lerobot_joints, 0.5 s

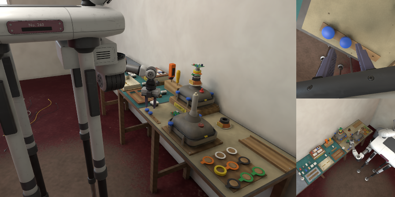R joints -96 90 103 130 98 80 101, 549 191 848, 0 -1 -100, 71 -71 1, 41. Torso joints 664. Base. Camera -27 -864 1470, 42 80 -43, 89 -46 2
{"j1.pos": -96.2, "j2.pos": 90.4, "j3.pos": 102.7, "j4.pos": 129.5, "j5.pos": 97.6, "j6.pos": 79.6, "j7.pos": 100.9, "grip.pos": 37, "t1.pos": 664.1, "forward.pos": 0.0, "left.pos": 0.0, "turn_left.pos": 0.0}

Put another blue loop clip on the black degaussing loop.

{"j1.pos": -95.9, "j2.pos": 89.5, "j3.pos": 104.9, "j4.pos": 129.0, "j5.pos": 99.6, "j6.pos": 78.6, "j7.pos": 100.9, "grip.pos": 37, "t1.pos": 664.2, "forward.pos": 0.1, "left.pos": -0.1, "turn_left.pos": 0.0}
